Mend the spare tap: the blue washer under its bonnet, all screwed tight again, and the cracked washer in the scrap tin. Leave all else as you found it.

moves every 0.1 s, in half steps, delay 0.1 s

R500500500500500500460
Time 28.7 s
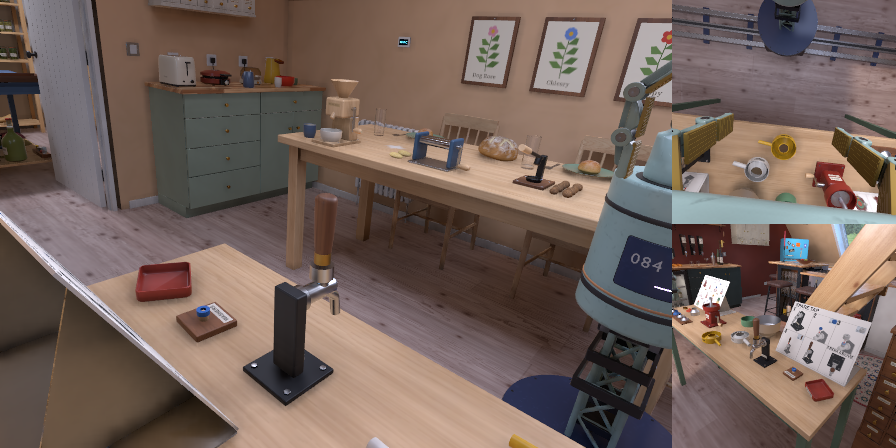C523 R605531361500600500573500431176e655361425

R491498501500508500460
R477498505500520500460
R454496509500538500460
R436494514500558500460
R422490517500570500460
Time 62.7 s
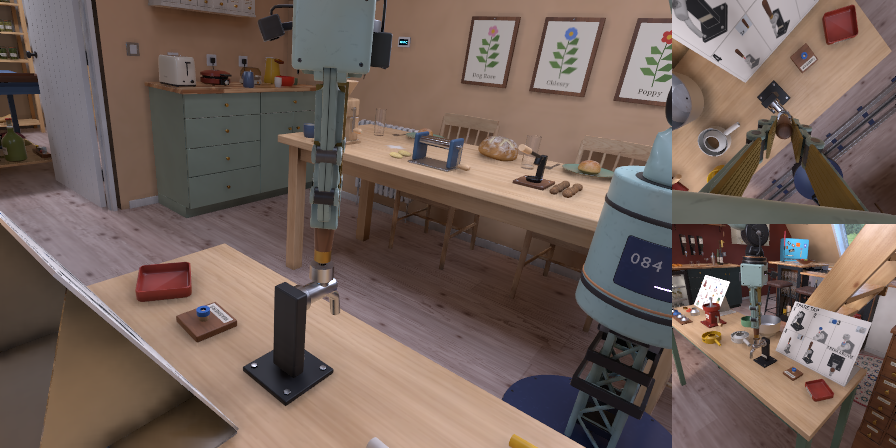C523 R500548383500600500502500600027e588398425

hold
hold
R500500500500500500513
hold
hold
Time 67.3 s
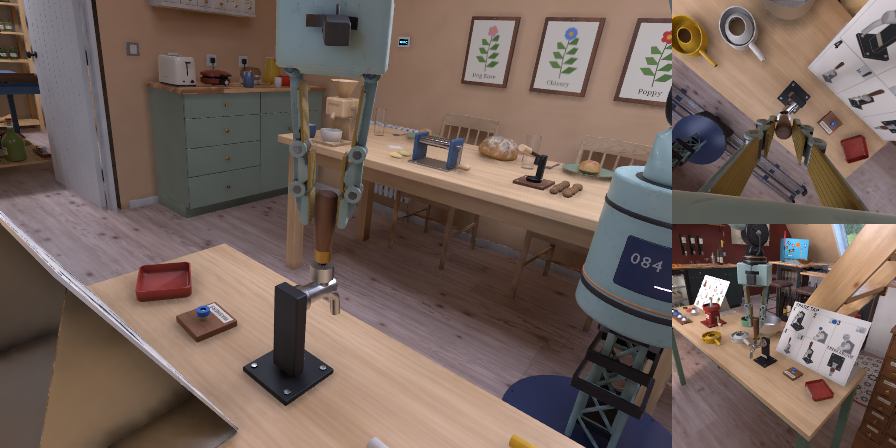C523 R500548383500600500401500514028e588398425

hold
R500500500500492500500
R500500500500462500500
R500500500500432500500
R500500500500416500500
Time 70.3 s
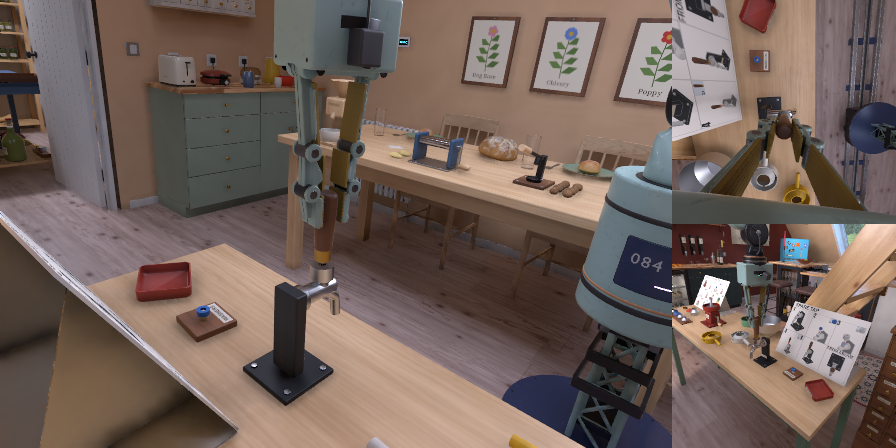C523 R500548383500600500580500560027e588398425

R500500500500414500500
R500500500500414500500
R500500500500414500500
R500500500500414500500
R500498500500434500500
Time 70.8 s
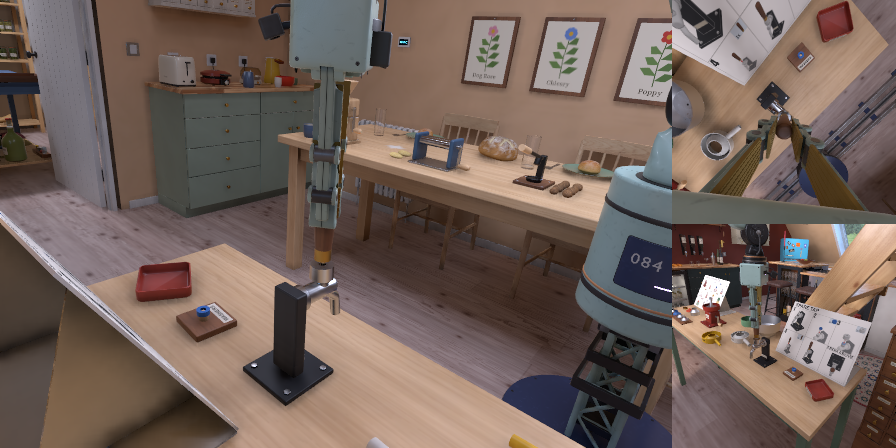C523 R500548383500600500507500600027e588398425

R500492500500468500500
hold
R500494500
hold
hold
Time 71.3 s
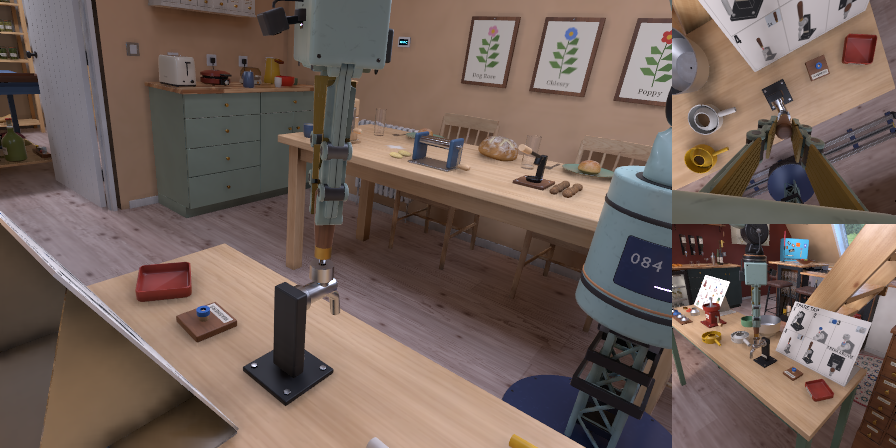C523 R500547383500600500477500597027e589397425

R500488500500512500500
R501476498500526500500
R507464498500546500500
R517466495500562500500
R536480489501572498500
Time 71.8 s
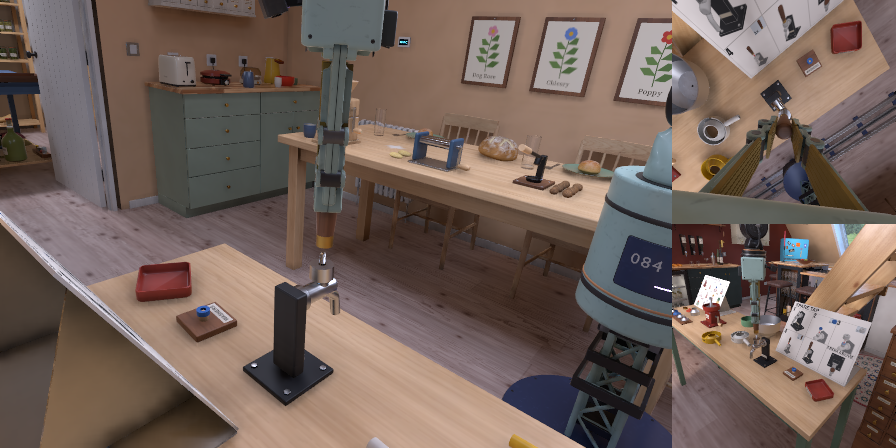C523 R501542382500600500501500600027e591395426

R548496483501574498500
R555512483503574499500
R553524482500572500500
R548534483500572500500
R545540486499574497500
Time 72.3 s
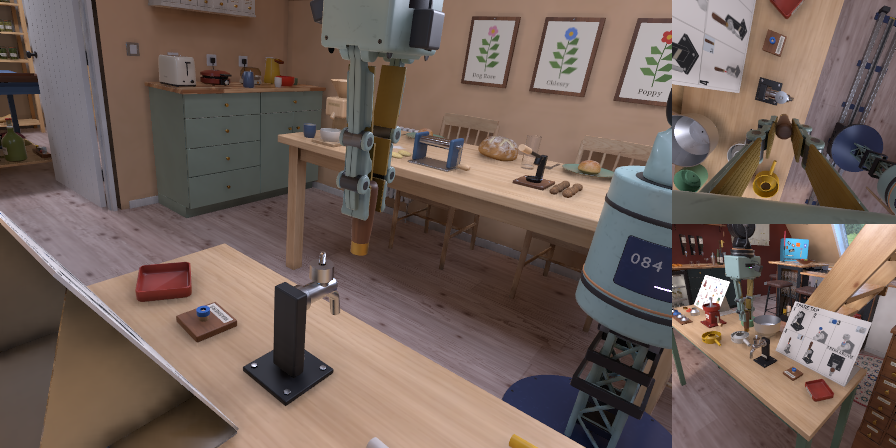C523 R513544378499600500562501578027e598390424

R541544487499574497500
R536548489499574497500
R529552491500574500500
R526556492500574500500
R522558493500574500500
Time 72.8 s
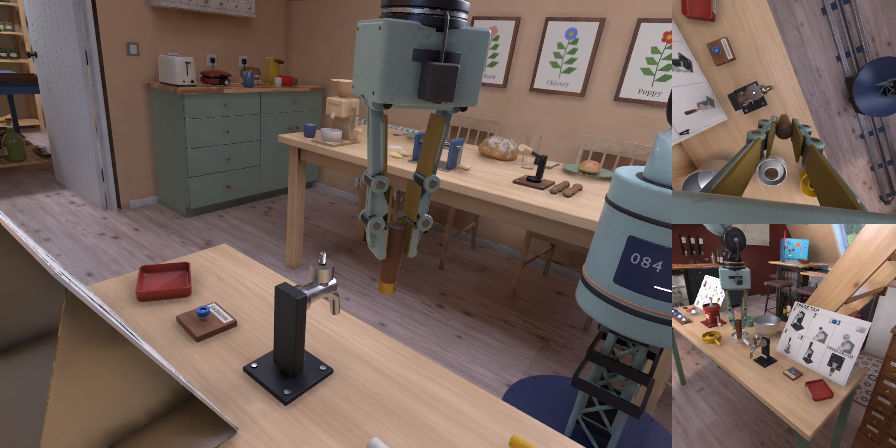C523 R522556375500600500598500522027e598392420

R519558494500574500500
R512558496498574499500
R510560497498574499500
R506562500498574499500
R504560499500574500500
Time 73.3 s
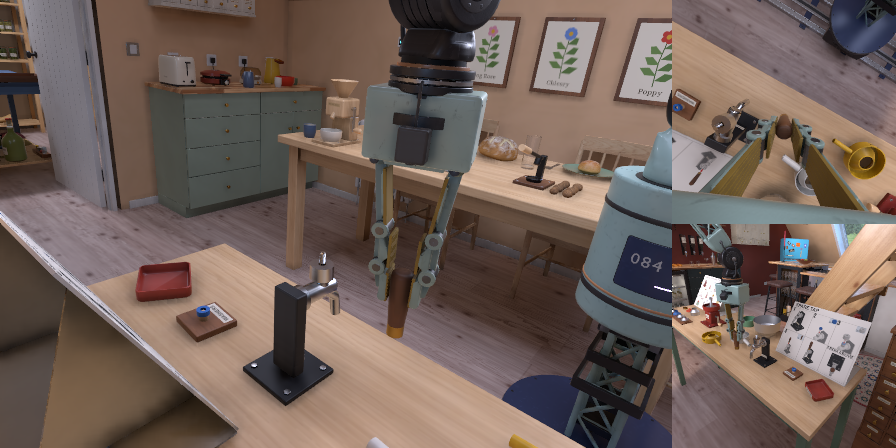C523 R526572374500600500590500457027e594398415

R502558501500572500500
R500556500499566502500
R500542500499548502500
R500528500499528502500
R502518501500514500500
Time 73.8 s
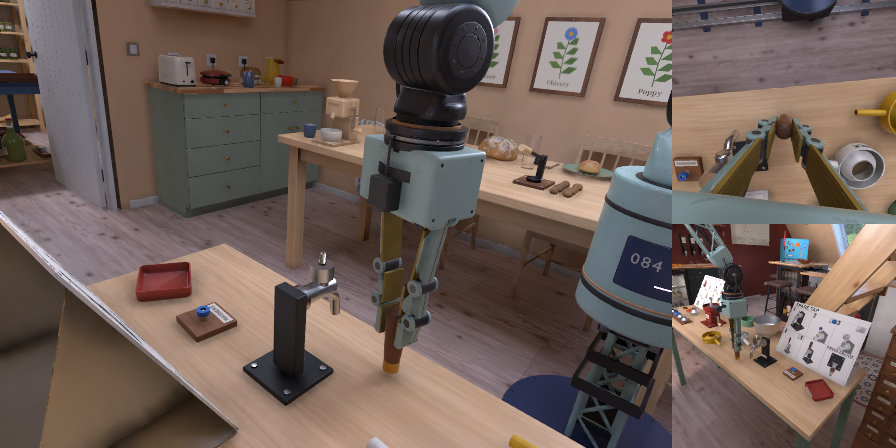C523 R526585374500600500555500416027e587406411

R500518500
hold
R500502500
hold
hold
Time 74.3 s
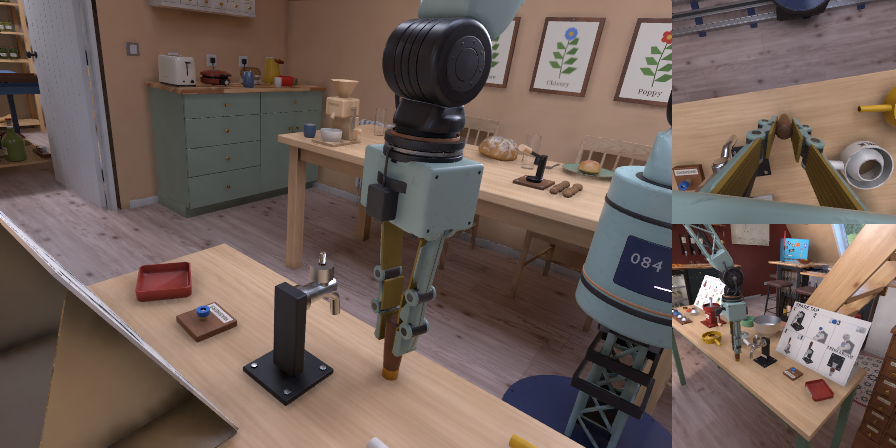C523 R526588374500600500551500414027e586408410

R500502500500500500518
hold
hold
hold
hold
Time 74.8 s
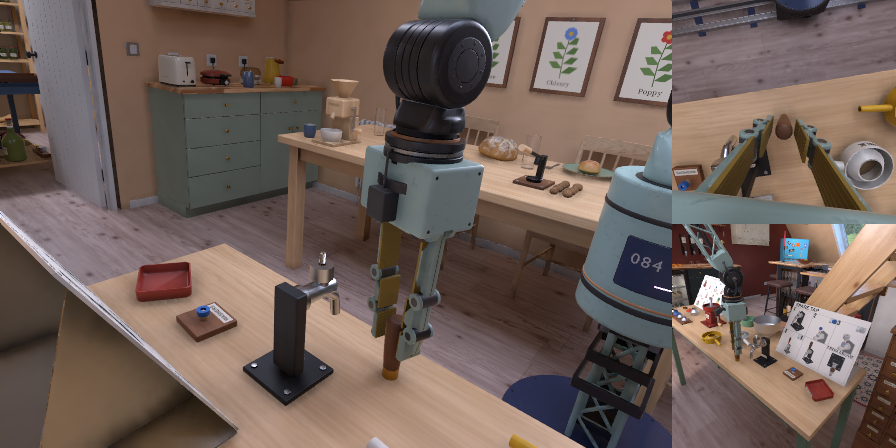C523 R526588374500600500551500414046e586408410

hold
R500492500500506500500
R500480500500518500500
R500468500500536500500
R500458500500554500500
R500454500500568500500
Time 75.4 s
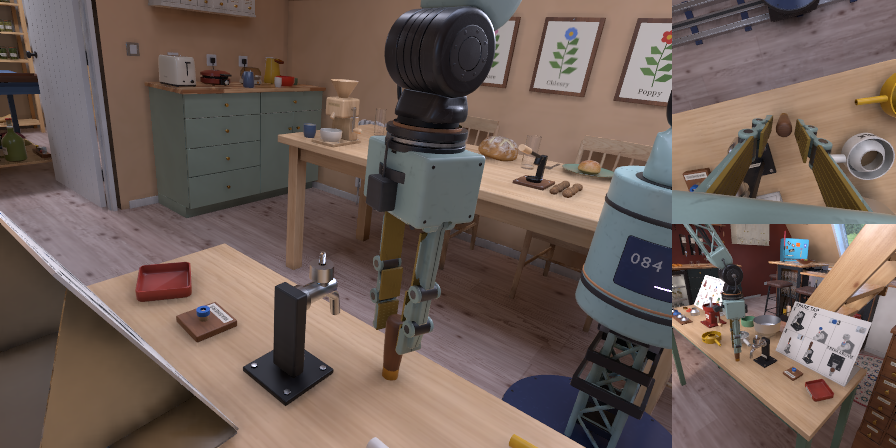C523 R526585374500600500544500410045e588406411

R500450500501574498500
R498452499501574498500
R496454501501574498500
R493452502500574500500
R490454503500574500500
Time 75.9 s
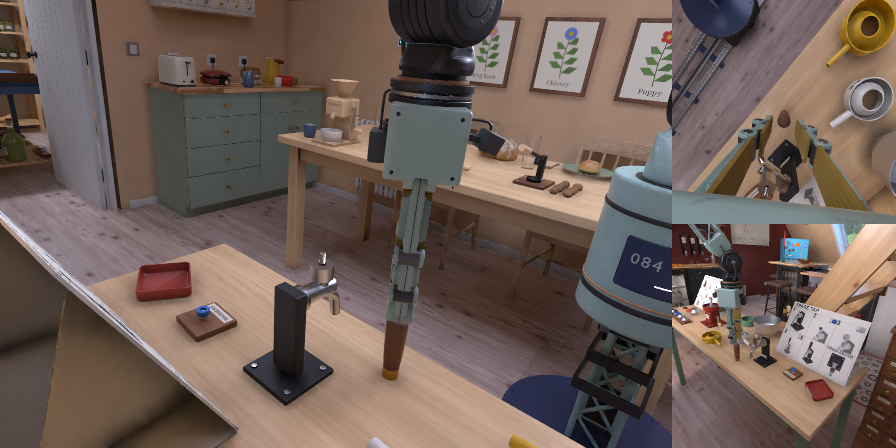C523 R526572374500600500477500403045e593399414

R486454504500574500500
R481456506501574498500
R476460509501574498500
R471464509500574500500
R469466510500574500500
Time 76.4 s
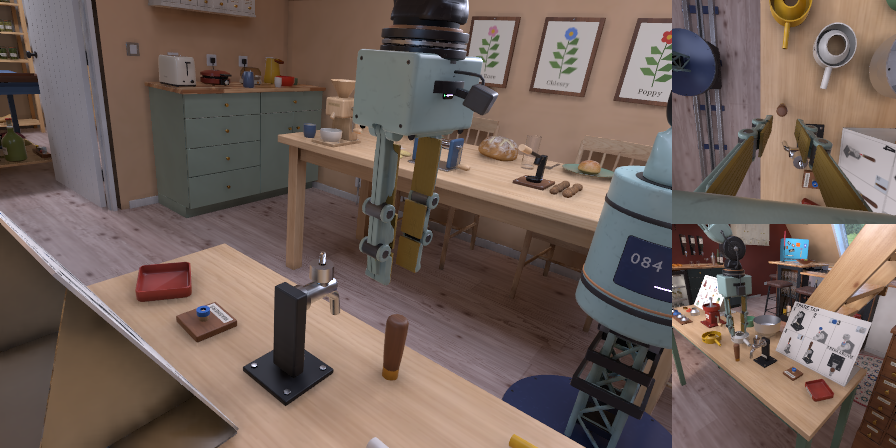C523 R522561376500600500421500439045e596394418

R463470510500574500500
R459478513500574500500
R457482515500574500500
R457486515502574501500
R453494513502574501500
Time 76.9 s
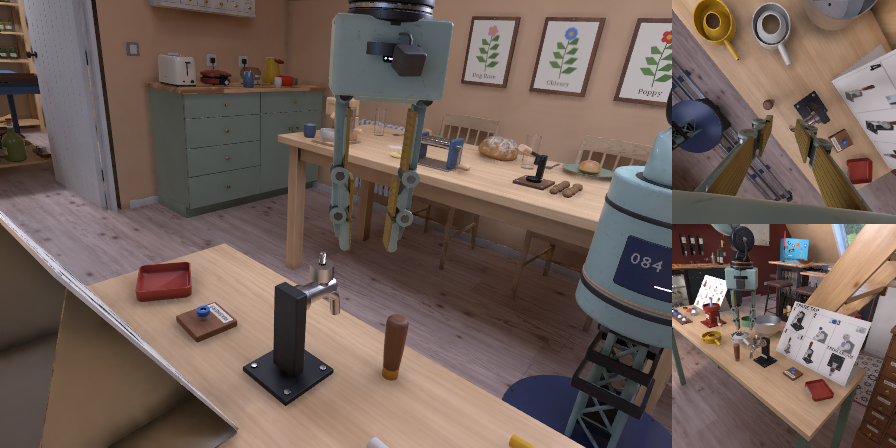C523 R514554378501600500400501494045e593395422

R455502514501574503500
R457510515499574502500
R464520511499570502500
R476536509499562502500
R488546504501548503500
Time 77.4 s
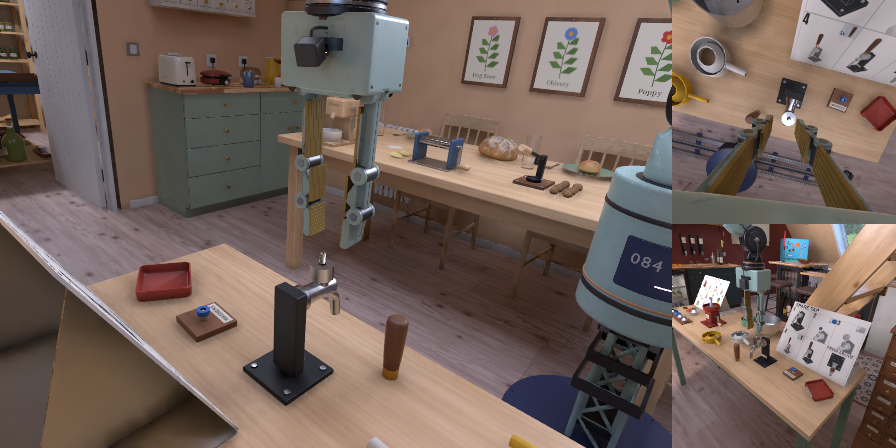C523 R502553382501600500418501558045e587400423

R497546503501526503500
R500544500499510502500
R500538500
R500524500499500502460
R500512500499500502460
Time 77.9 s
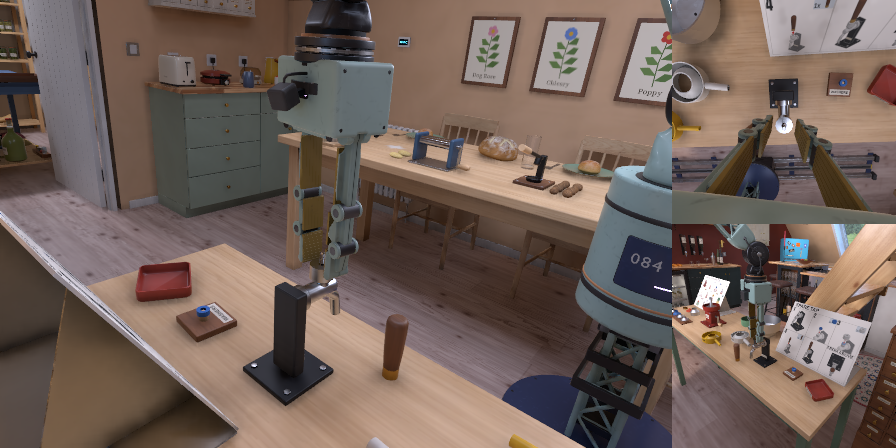C523 R500565383501600500439500579045e582406422

R500504500500500500460
R500500500500500500460
R500500500500500500467
hold
hold
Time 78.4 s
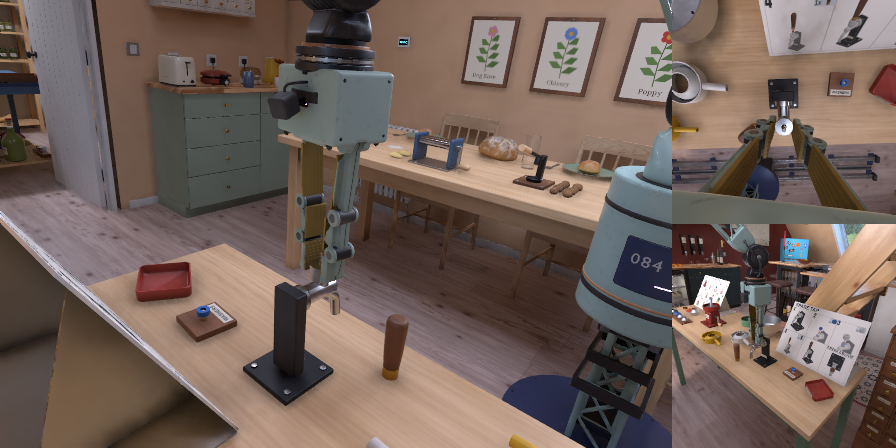C523 R500567383500600500439500579032e581406422

hold
R500500500500464500500
R500500500500430500500
R500500500500414500500
R500500500500416500500
R500500500500416500500
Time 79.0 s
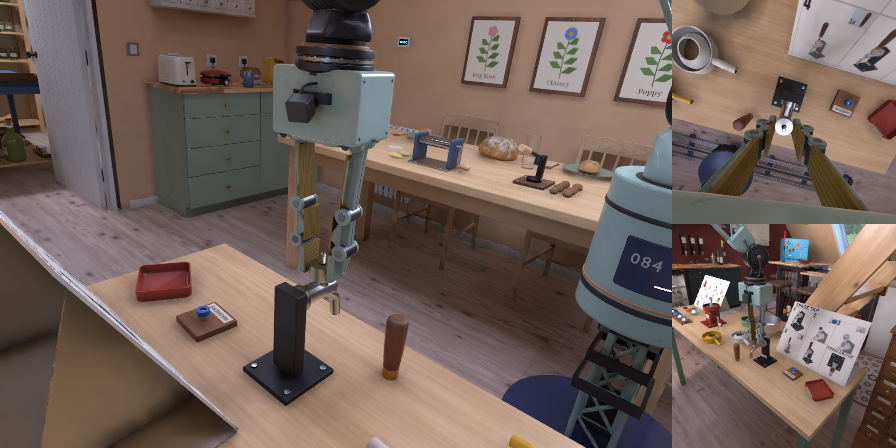C523 R500567383500600500413500550032e581406422

R500500500500416500500
R500500500500416500500
R500500500500414500500
R500500500500414500500
R500500500500416500500
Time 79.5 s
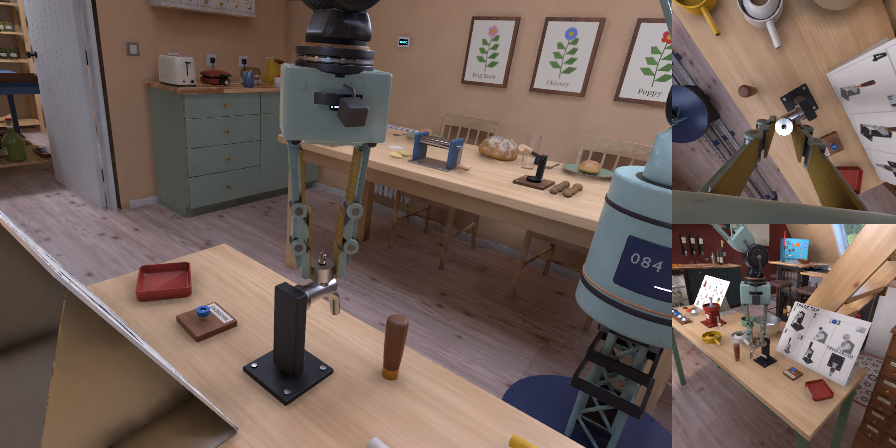C523 R500567383500600500403500476032e581406421

R500500500500416500500
R500500500500416500500
R500500500500414500500
R500500500500414500500
R500500500500416500500
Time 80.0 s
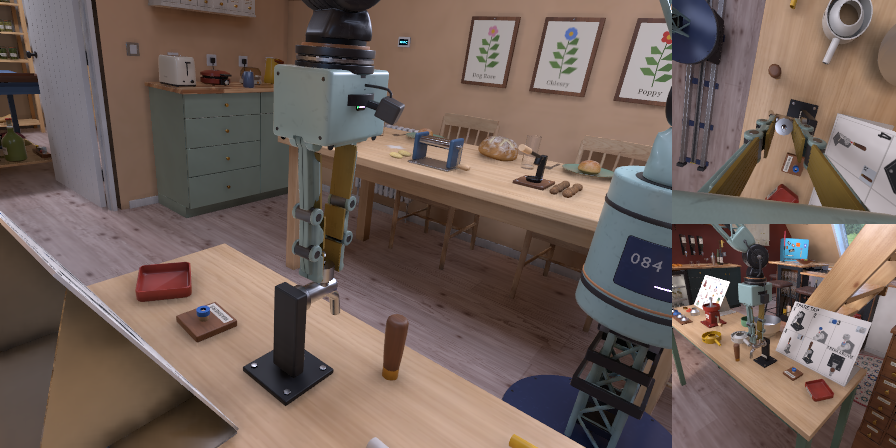C523 R500567383500600500447500415032e581406421

R500500500500416500500
R500500500500414500500
R500500500500414500500
R500500500500416500500
R500500500500416500500
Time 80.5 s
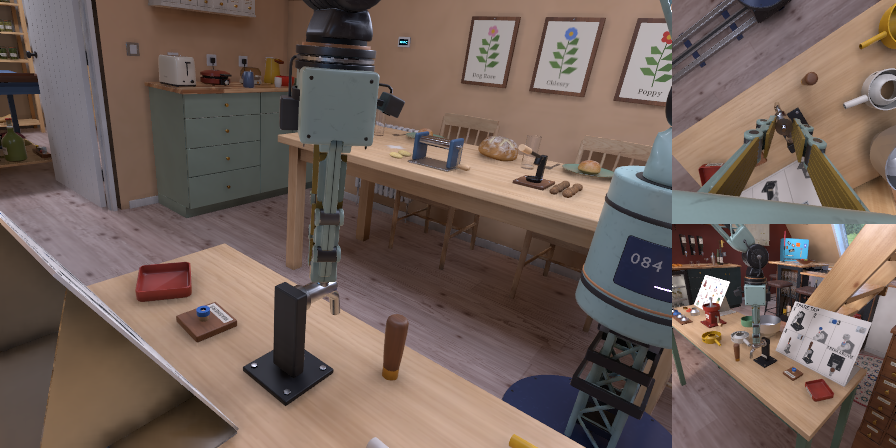C523 R500567383500600500521500402032e581406421

R500500500500416500500
R500500500500414500500
R500500500500414500500
R500500500500416500500
R500500500500416500500
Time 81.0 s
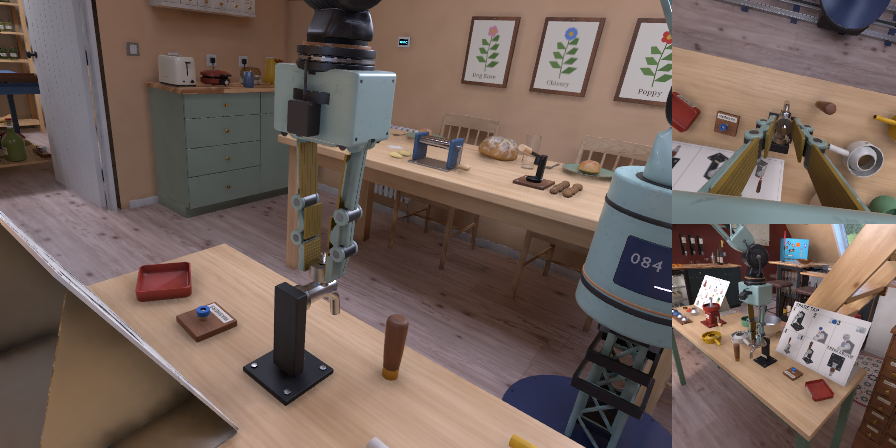C523 R500567383500600500583500444032e581406421

R500500500500416500500
R500500500501414498500
R500500500501414498500
R500500500500416500500
R500500500500416500500
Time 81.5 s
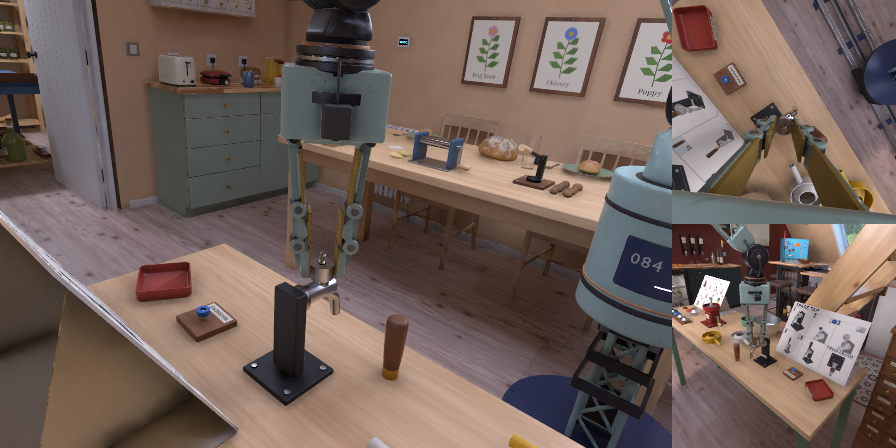C523 R500567383500600500599500517032e581406421

R500500500500418500500
R500500500500442500500
R500500500500474500500
hold
hold
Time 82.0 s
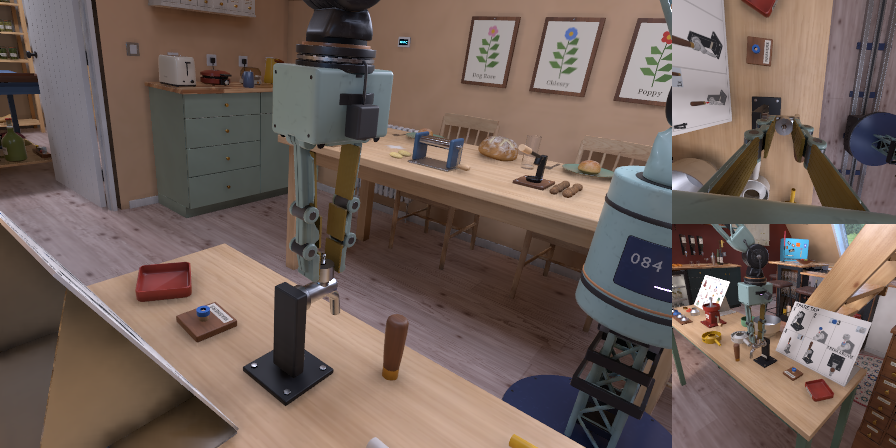C523 R500567383500600500574500567032e581406421

R500500500500502500512
hold
R500500500500500500500
hold
R500500500500502500500
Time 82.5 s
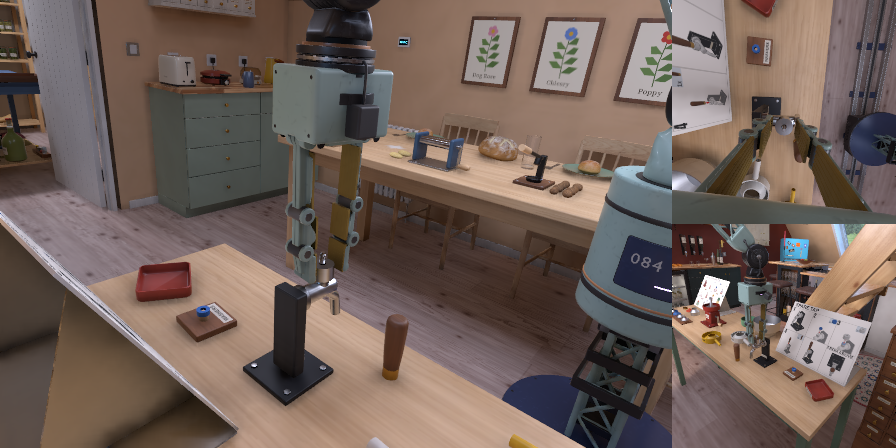C523 R500567383500600500574500567045e581406421

R500500500500528500500
R500500500500560500500
R500500500500582500500
R500500500500586500500
R500500500500586500500
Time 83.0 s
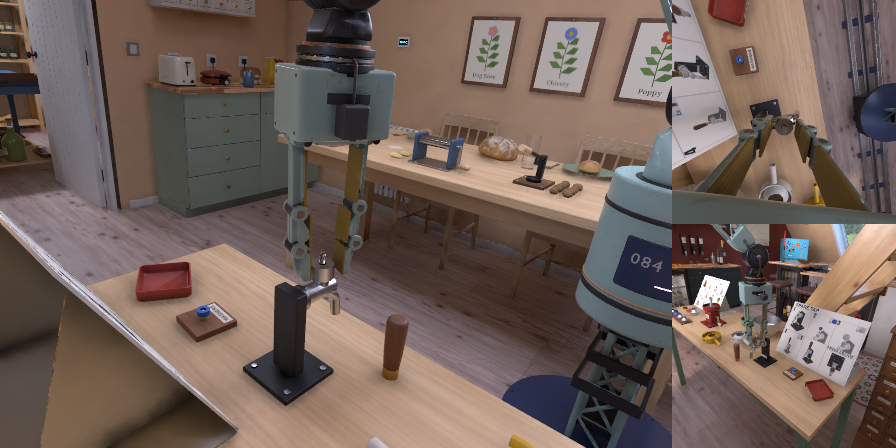C523 R500567383500600500590500544045e581406421

R500500500500586500500
R500500500500586500500
R500500500500586500500
R500500500500586500500
R500500500500586500500
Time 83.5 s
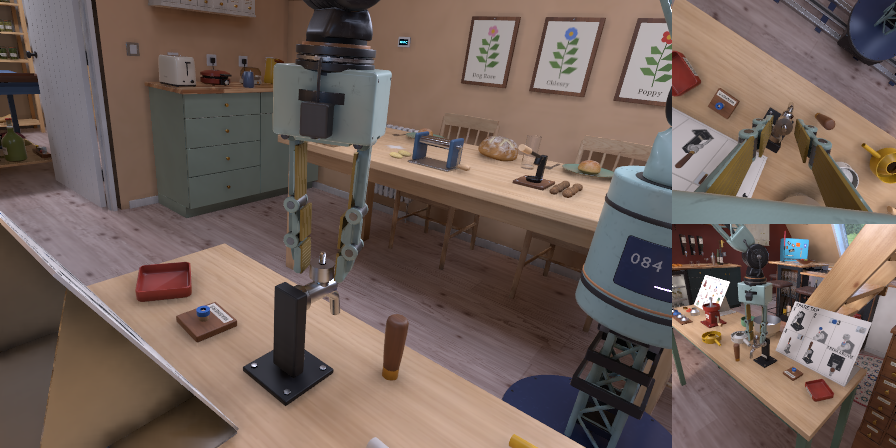C523 R500567383500600500595500468045e581406421

R500500500500584500500
R500500500500584500500
R500500500500586500500
R500500500500586500500
R500500500500586500500
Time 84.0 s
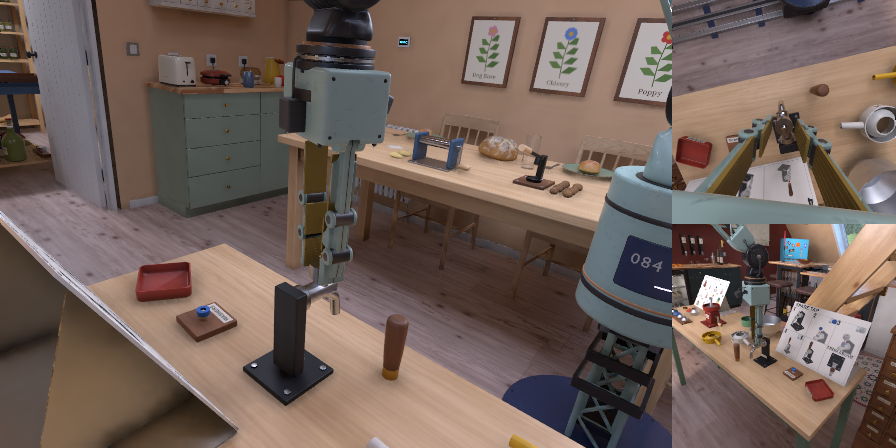C523 R500567383500600500538500408045e581406421

R500500500500586500500
R500500500500586500500
R500500500500586500500
R500500500500586500500
R500500500500584500500
